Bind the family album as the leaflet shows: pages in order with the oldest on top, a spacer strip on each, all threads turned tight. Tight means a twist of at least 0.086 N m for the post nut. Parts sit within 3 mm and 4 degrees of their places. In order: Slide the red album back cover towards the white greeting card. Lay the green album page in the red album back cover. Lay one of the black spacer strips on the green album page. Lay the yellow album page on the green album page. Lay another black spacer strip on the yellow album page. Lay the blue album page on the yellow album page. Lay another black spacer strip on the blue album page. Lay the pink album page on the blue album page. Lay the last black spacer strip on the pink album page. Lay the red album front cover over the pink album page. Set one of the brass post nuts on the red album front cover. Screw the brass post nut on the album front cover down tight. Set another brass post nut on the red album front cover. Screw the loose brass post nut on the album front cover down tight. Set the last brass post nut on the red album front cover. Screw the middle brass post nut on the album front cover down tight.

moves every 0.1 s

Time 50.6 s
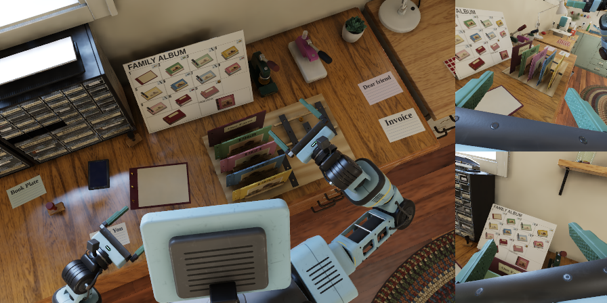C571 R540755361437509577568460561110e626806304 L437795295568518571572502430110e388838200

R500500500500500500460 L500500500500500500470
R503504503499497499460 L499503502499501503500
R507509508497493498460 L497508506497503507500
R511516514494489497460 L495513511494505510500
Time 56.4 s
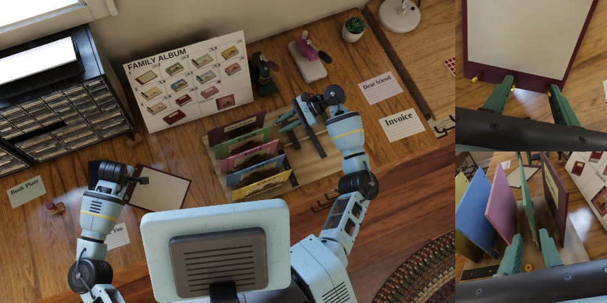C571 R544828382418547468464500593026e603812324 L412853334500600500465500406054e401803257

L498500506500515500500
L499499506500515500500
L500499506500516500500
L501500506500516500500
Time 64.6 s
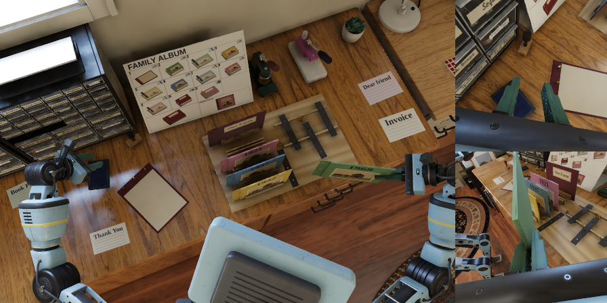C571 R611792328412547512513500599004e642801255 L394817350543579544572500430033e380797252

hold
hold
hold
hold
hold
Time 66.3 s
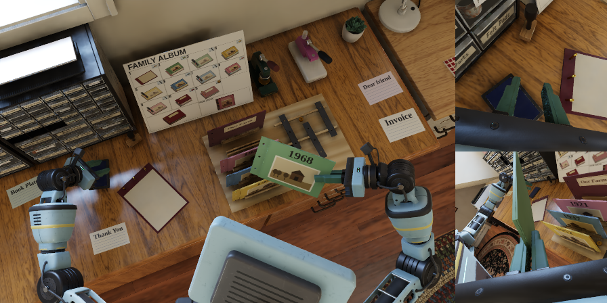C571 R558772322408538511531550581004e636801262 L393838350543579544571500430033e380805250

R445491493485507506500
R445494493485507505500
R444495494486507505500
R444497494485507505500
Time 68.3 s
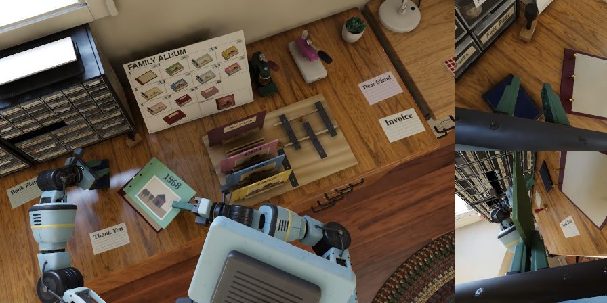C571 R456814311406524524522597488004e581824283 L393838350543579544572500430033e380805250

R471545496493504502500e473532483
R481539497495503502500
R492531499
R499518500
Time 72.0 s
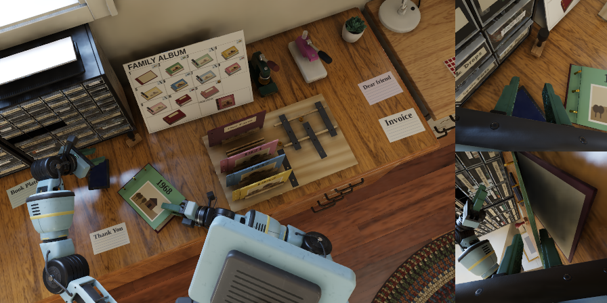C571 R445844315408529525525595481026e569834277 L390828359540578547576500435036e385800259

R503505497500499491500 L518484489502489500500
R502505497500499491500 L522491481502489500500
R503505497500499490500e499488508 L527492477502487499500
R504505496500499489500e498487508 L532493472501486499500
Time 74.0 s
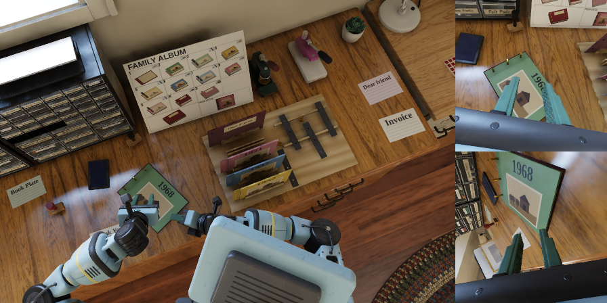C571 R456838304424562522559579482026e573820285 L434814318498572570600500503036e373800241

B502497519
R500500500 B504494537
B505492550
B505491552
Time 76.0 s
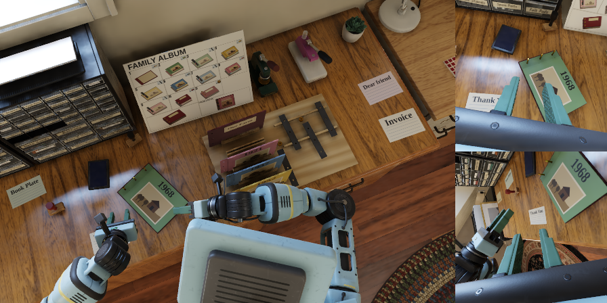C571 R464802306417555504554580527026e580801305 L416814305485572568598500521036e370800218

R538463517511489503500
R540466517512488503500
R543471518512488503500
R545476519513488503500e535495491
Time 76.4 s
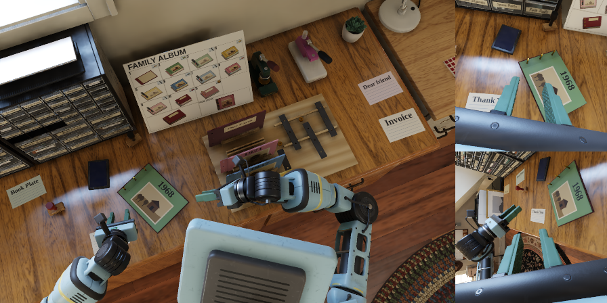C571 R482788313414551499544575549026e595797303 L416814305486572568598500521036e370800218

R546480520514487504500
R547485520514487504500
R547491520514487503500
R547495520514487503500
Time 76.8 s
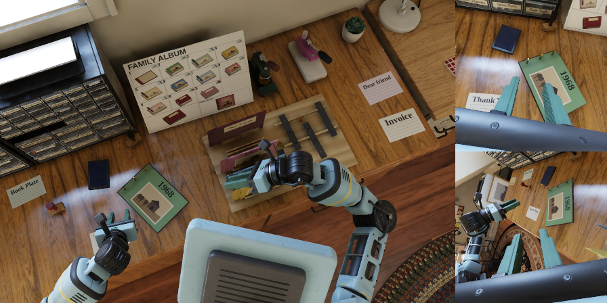C571 R502782321412548493529564571026e608798298 L416814305485572568598500521036e370800218

R547499520514487503500
R546503519514487504500
R546506519514486504500
R545510518514486503500
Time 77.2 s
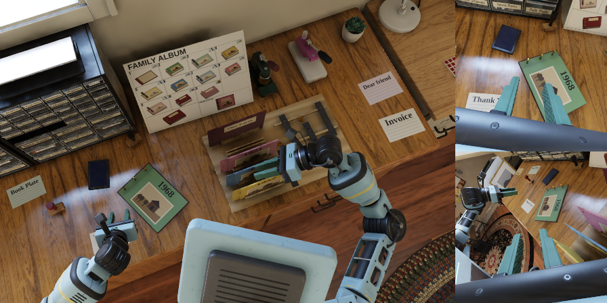C571 R523784329412545485510549587026e616802293 L416814305485572568598500521036e370800218

R543513518514487503500
R542518517514487503500
R540523516514487503500
R537531516514487503500
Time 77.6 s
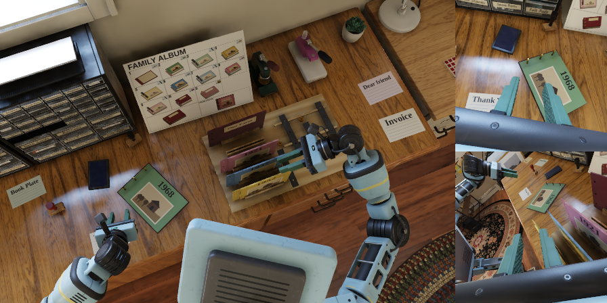C571 R541792336413545478491530595026e620805289 L416814305485572568598500521036e370800218

R534538515514487503500
R530544512514488503500
R526548510513489503500
R524550510512489502500
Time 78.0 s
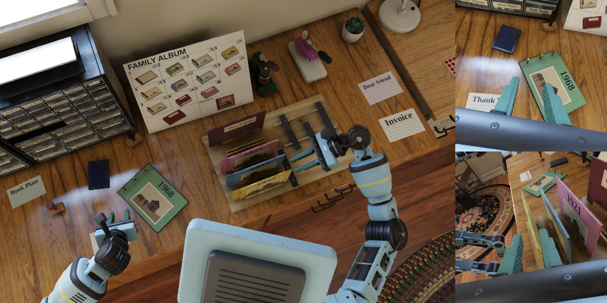C571 R552809341415545472475512596026e620811287 L416814305485572568598500521036e370800218

R521549509511489502500
R511542504508493501500
R501533500504496501500
R497517499
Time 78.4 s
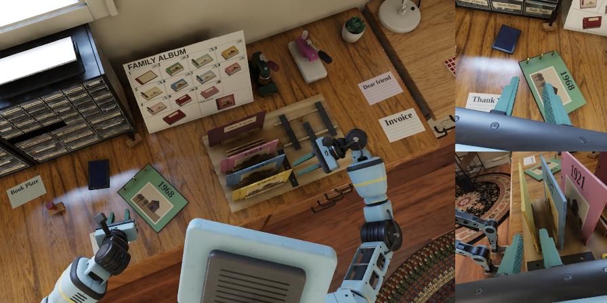C571 R557828343417546468464500593026e618816286 L416814305485572568598500521036e370800218

hold
R500500500
hold
R499501499
R492507496500501499500
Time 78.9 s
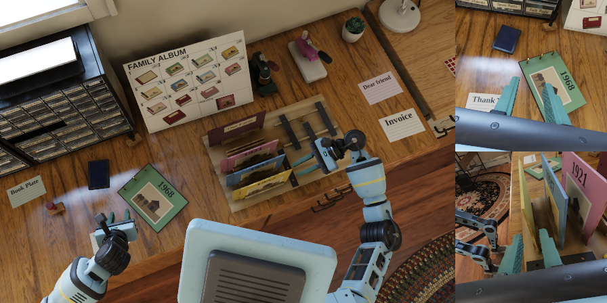C571 R556828343418547468464500593026e618817286 L416814305485572568598500521036e370800218

R485514493500501499491
R480517491
R477515491
R478513491
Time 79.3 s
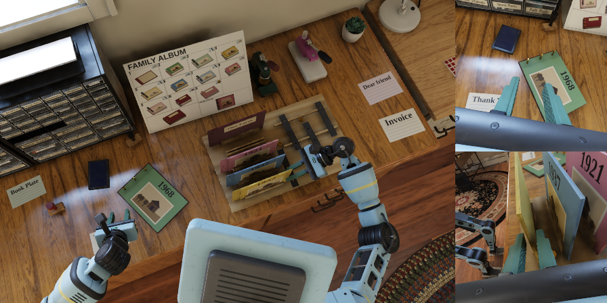C571 R548835339418547468464500593017e618821284 L416814305485572568598500521036e370800218

R482511492
R490506496
hold
R500500500
R500500500500500500483
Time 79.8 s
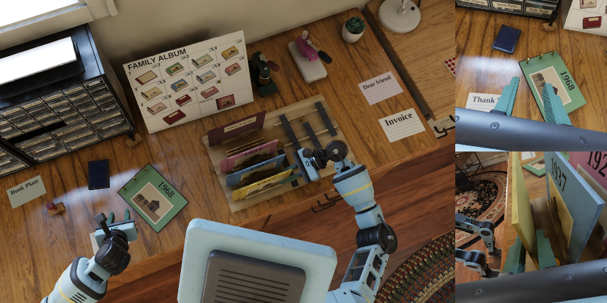C571 R544837337418547468464500593017e617823284 L416814305485572568598500521036e370800218

hold
hold
hold
hold
hold
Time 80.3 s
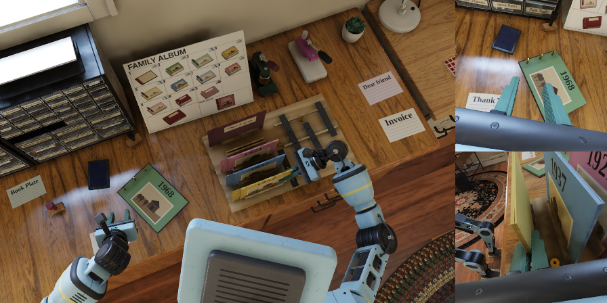C571 R544837338418547469464500593004e617823284 L416814305485572568598500521036e370800218

R502491500
R505481502e504489503
R509472503
R512470505
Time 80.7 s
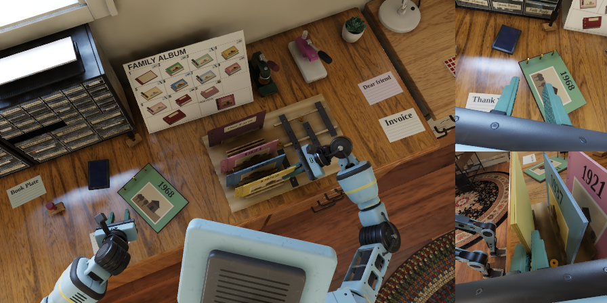C571 R547829338418548469464500593004e618820285 L416814305485572568598500521036e370800218

R511474505
R509480504
R505489502
hold
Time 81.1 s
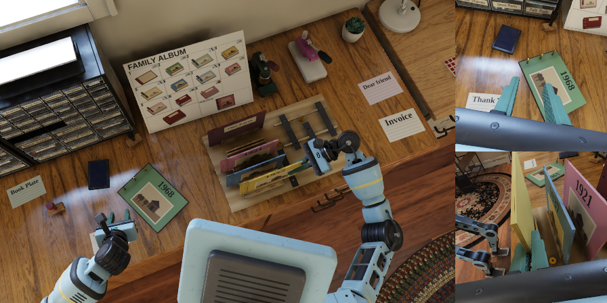C571 R550822340418547468464500593004e619816286 L416814305485572568598500521036e370800218

R500499500
hold
B500500499
B501501492
B502503480
B503505465
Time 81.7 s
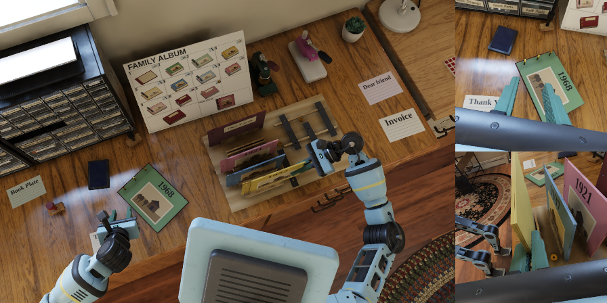C571 R553822339417547471467500594004e620816284 L418814308487572568598500519036e370800222

B504507452
B506508441
B507509433
B507509428
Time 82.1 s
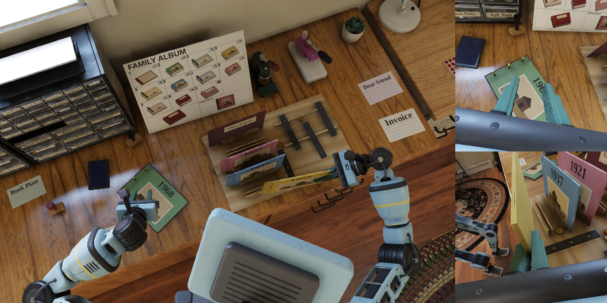C571 R574822332413548485483500599004e631816266 L436814324499572570600500502036e374800247

B507510426
B507510427
B507509431
B506508439
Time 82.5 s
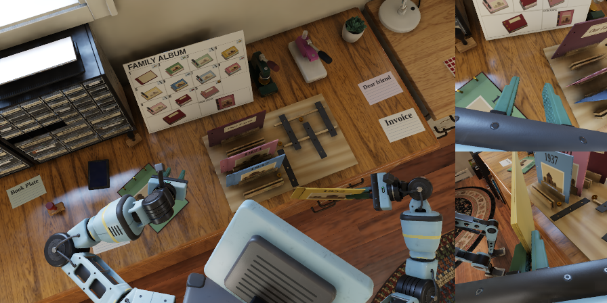C571 R599822318412547504505500600004e640816242 L462814340514572568598500480036e385800279

B505507450
B504505462
B503503476
B501501490
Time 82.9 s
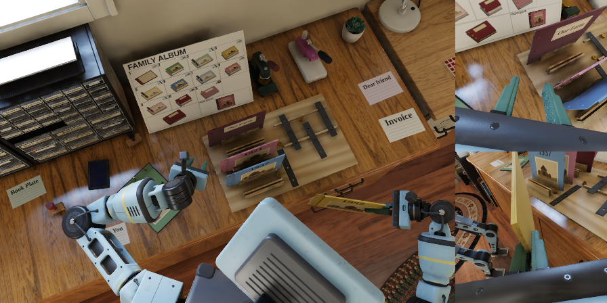C571 R611822309413547515517500599004e643816228 L478814347522572566595500469036e394800295

hold
hold
hold
hold
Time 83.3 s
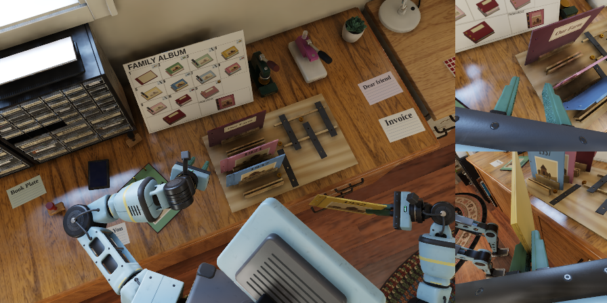C571 R611822309413547515517500599004e643816228 L478814347522572566595500468036e394800295

hold
Le497492499
Le496485499
Le494483498
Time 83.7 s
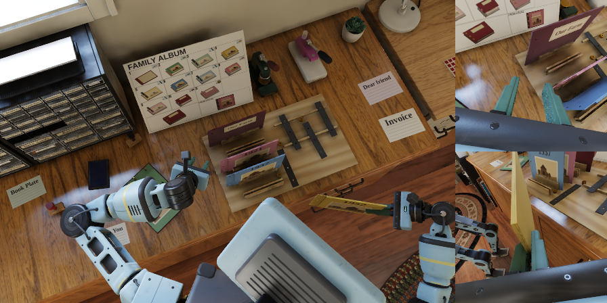C571 R611822309413547515517500599004e643816228 L478814347522572566595500468036e393797295

Le495483498
Le496483498
Le496485498
Le496487498
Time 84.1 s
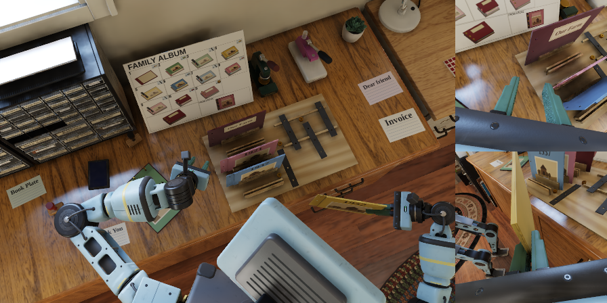C571 R611822309413547515517500599004e643816227 L478814347522572566595500468036e392790294

Le499486499
Le497486498
Le498486498
Le498487498
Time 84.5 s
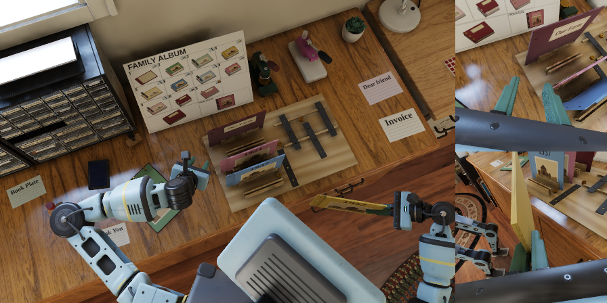C571 R611821309413547515517500599004e643816227 L478814347522572566595500468036e391784294

hold
hold
hold
hold
R484498498496502502500
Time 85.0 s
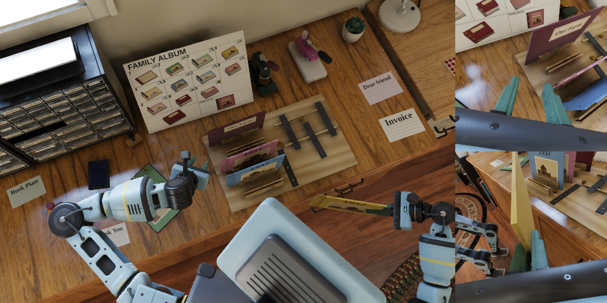C571 R611822309413547515517500599004e643815227 L478814347522572566595500468036e391783293

R468497497491504504500
R454497495486506505500
R447496495484507506500
R444496494484507506500
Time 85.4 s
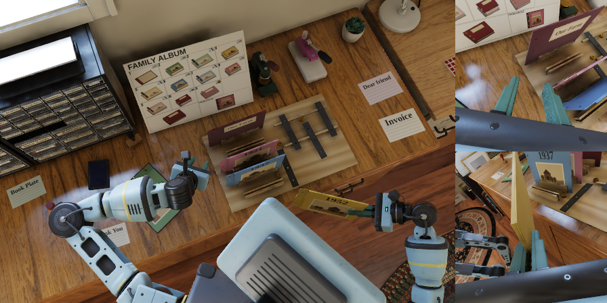C571 R593820307412545514525519595004e642819226 L478814347522572566595500468036e391783293

R443496494484507506500 L502499500
R443497495483507507500 L511491500500497500500
R443497495483507507500 L523481500500494500500
R443498495483508506500 L535474501500491500500
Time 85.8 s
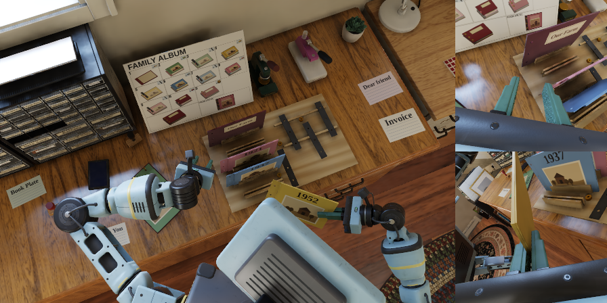C571 R569819305409540513531544584004e639822228 L483810347519572567596500472036e396781299

R443498495483508506500e496505506 L542472501499489500500e553479537
R444498495484508507500e490507515 L547476500499488500500e561477535
R443498495484507507500e485510518 L551480500500488500500e567479530
R442498495483507506500e483508521 L553487500500487500500e570484524
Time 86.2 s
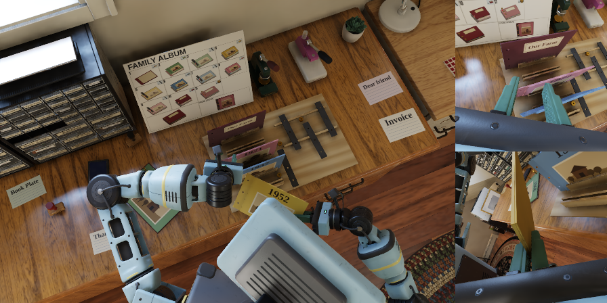C571 R544819303407534514535566566004e635826234 L503800347508573568599500489036e422772313

R443498496483508506500 L553492500500487500500e571484516
R444500496483508506500 L553500500500487500500e569481508
R444500495484508506500 L552506500500487500500e566476500
R443500495484507506500 L549515500500488500500e564485496
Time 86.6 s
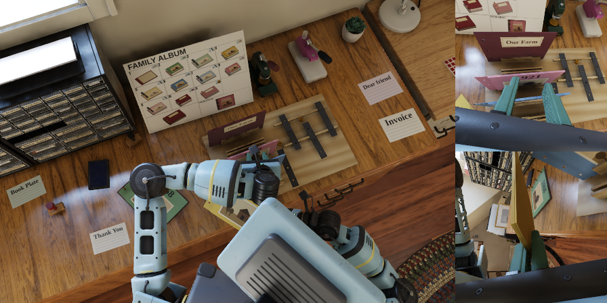C571 R520818301406530517534583544004e627827244 L525799347494573568600500509036e451764317

R442503495483507506500 L547525499500489500500
R443504496484508506500 L542535500500490500500
R443504496484508506500 L536542500500492500500
R443506496484508506500 L530547500500493500500
